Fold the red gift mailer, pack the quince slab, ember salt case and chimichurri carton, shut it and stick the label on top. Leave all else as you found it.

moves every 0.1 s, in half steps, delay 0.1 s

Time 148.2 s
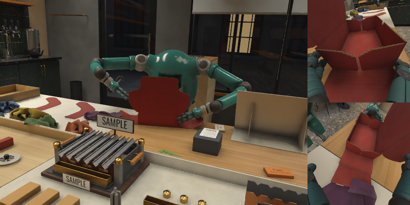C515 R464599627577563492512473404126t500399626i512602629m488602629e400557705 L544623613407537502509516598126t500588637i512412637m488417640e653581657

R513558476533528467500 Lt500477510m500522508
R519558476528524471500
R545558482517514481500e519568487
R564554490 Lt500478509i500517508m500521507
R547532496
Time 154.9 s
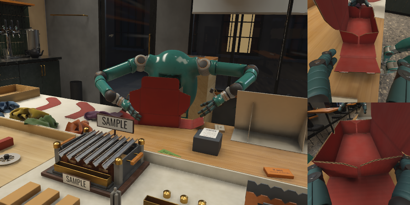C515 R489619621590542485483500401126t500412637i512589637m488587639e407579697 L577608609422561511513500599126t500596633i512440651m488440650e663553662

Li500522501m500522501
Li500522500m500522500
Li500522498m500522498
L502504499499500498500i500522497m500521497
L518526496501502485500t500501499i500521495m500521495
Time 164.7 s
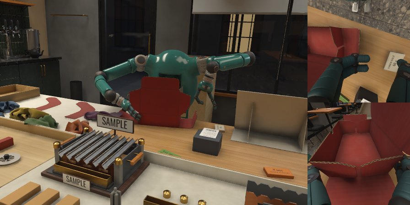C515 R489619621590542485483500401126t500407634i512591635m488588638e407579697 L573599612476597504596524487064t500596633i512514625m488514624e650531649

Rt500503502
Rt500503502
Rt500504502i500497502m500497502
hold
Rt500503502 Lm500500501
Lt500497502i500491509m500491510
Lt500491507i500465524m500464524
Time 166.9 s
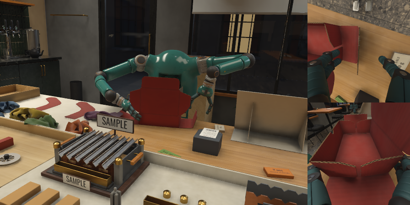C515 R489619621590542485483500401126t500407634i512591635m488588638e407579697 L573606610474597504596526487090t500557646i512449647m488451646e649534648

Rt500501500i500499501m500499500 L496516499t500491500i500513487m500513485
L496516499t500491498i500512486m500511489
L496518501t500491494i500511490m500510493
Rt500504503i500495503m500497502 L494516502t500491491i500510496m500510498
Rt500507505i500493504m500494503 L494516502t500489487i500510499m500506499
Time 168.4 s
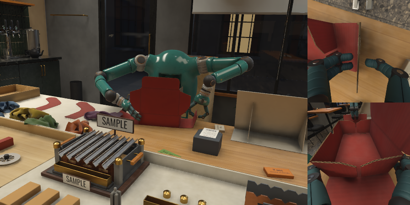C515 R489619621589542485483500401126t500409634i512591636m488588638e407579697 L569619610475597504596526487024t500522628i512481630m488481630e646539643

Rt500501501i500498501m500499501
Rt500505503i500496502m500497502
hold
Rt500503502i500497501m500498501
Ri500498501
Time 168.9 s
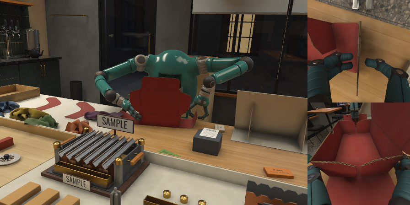C515 R489619621590542485483500401126t500408634i512591636m488588638e407579697 L569620610475597504596526487025t500522629i512480631m488480631e645539643

Rt500502501
Ri500499501
Rt500501501
Rm500499501
Rt500501501
Lt500495500i500504500m500504500
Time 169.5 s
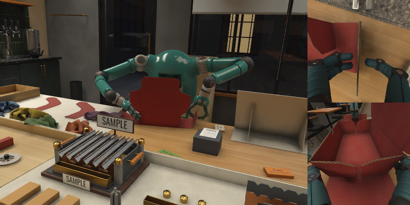C515 R489619621590542485483500401126t500407634i512592635m488589638e407579697 L569620610475597504596526487025t500522629i512480631m488480631e645539643

Li500505500m500505500
Lt500495500i500505500m500505500
Lt500497500i500505500m500505500
Lt500497500i500505500m500505500
Lt500497500i500505500m500505500
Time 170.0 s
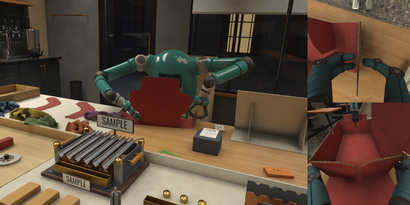C515 R489619621590542485483500401126t500407634i512592635m488589638e407579697 L569620610475597504596526487013t500516629i512486631m488486631e645539643

Lt500497500i500505500m500505500
Lt500496500i500505500m500505500
Lt500496500i500505500m500505500
Lt500496500i500505500m500505500
Lt500498500
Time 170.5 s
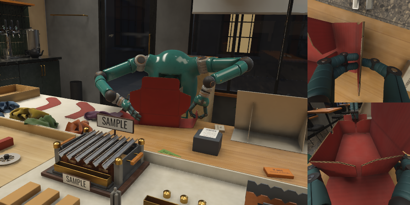C515 R489619621590542485483500401126t500407634i512592635m488589638e407579697 L569620610475597504596526487001t500511630i512493631m488493631e645539643

L500502500t500497498i500502498m500502498
Lt500494495i500505496m500505496
Lt500491493i500507495m500507495
hold
Lt500491495i500508496m500508496
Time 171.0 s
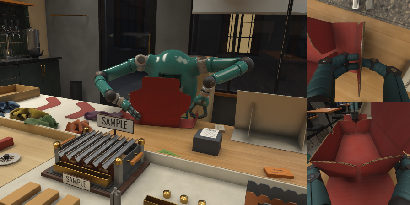C515 R489619621590542485483500401126t500407634i512592635m488589638e407579697 L569621610474597504596526487000t500510629i512494630m488494630e645539643

hold
hold
L498498501
L492484501499500490500
L486468503497500480500
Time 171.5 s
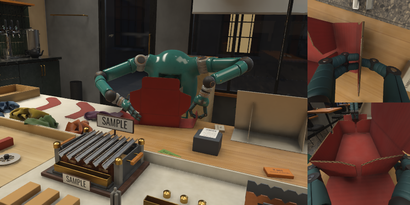C515 R490619621590542485483500401126t500407634i512592635m488589638e407579697 L569620611475597504596525487000t500510629i512494630m488495630e645539643

L482462502496500476500
L477466502496500476500e454474472
L473468503496500476500e445470470
L472468504496500476500e443474471
L467468503496500478500
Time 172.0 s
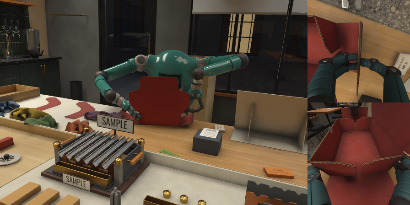C515 R489619621589542485483500401126t500407633i512592635m488589638e407579697 L563611611497600500599503487000t500510629i512494631m488494631e635534636

L468476505499500479500
L477484502498500488500
hold
L498500501500500500500
hold
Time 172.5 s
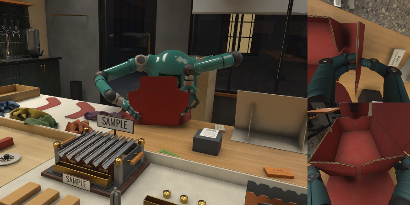C515 R489619621590542485483500401126t500406633i512593635m488589638e407579697 L559607612509600499599490487000t500510629i512494631m488494631e623530631

hold
Rt500501501
Ri500499500m500499500
Rt500499499i500501499m500501499
Rt500498498i500503499m500502498
Rt500498498i500502499m500502498
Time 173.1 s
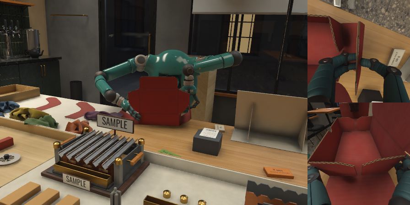C515 R489619621590542485483500401126t500405632i512594633m488590637e407579697 L559607612510600499599490487000t500510629i512494631m488494631e623530631

Rm500501499
hold
Ri500498502 L494496500501500497500
L488494502500500494500
R500500500t500502501 L484494502499500492500i500508494m500509494
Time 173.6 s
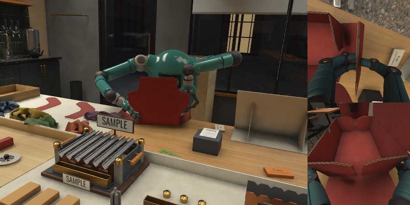C515 R489619621590542485483500401126t500402630i512598631m488592635e407579697 L558606612511599499599489487000t500510629i512494631m488494631e622530631

Rt500505503 L484494502499500492500
Rt500509506i500493505m500495503 L486492503499500492500
Rt500514509i500488508m500490505 L486494503498500494500
Rt500515509i500486509m500488506 L490496501499500496500
Rt500511507
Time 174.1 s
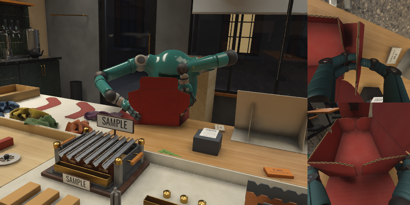C515 R489619621590542485483500401126t500409634i512594634m488589637e407579697 L554604612518598498597482487000t500510629i512494631m488494631e615529629

Rt500505503i500496502m500495502
Ri500497501m500495503
Rt500500501i500500499m500497502 L498498501500500500500
Rt500499500i500501499m500498502 L484496502499500492500
Rt500499500i500502499 L467492503498500484500
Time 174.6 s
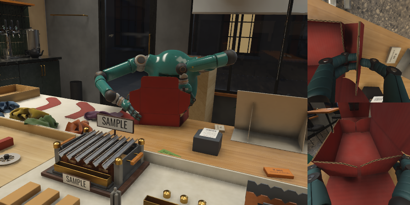C515 R489619621590542485483500401126t500410635i512590636m488587638e407579697 L554604612520598498597480488000t500510629i512494631m488494631e614528629

Ri500501499m500498501 L457494504497500480500
Rt500501501m500498501 L457494504496500478500
Rt500501501m500499501 L463496504498500482500
L470498504497500486500
L484500502
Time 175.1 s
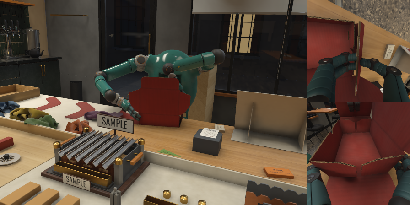C515 R489619621590542485483500401126t500407634i512593634m488589637e407579697 L544603614537593496592463488000t500510629i512494631m488494631e596528626

Rt500502501i500501500m500498501 L498502501
L520506497501500510500e537494502
Ri500499500 L541512496503500520500
Rm500498501 L551512495504500524500
Ri500498501 L553514494505500526500
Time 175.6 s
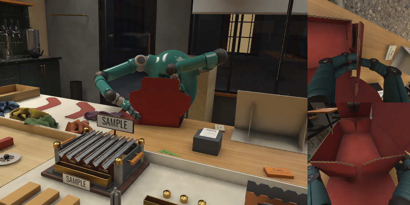C515 R489619621590542485483500401126t500407633i512594634m488590637e407579697 L549604613530595496594470488000t500510629i512494631m488495631e600528626

L550516493503500527500
L547514494502500523500
L531508498503500514500
hold
hold
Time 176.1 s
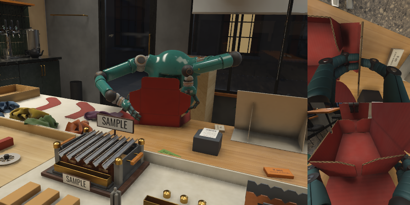C515 R490619621590542485483500401126t500407633i512593634m488589637e407579697 L559608612512599499598488487000t500510629i512495630m488495630e622531631

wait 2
Lt500494497i500506497m500506496
Lt500498499i500502499m500502499
Lt500501500i500499500m500499500
Lt500502500i500498500m500498500
Lt500503500i500497500m500497500
Lt500504500i500496500m500496500
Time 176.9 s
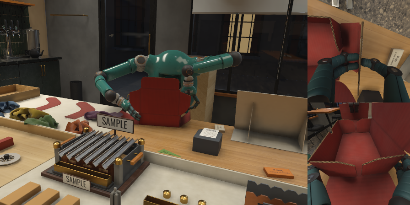C515 R489619621590542485483500401126t500407633i512593634m488589637e407579697 L559607612512599499598488487002t500512629i512493631m488493631e622531631

Lt500512500i500487500m500486500
Lt500517500i500482500m500482500
Lt500513500i500484500m500484500
hold
hold
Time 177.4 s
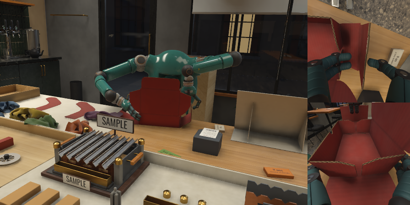C515 R489619621590542485483500401126t500407633i512593634m488589637e407579697 L559607612512599499598487487036t500528630i512475631m488475631e622531631

hold
hold
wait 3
L500496500
L497478499
L496456499
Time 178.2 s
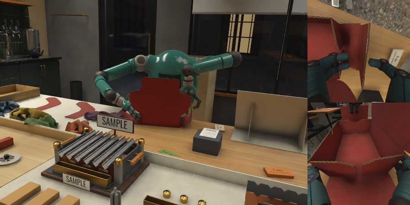C515 R489619621590542485483500401126t500407633i512593634m488589637e407579697 L559607612513599499598487487040t500529630i512473631m488473631e622531631

L494446500e496470508
L496448501501496502500
L512462498505480513500
L532476495509464526500
L544482493512456534500
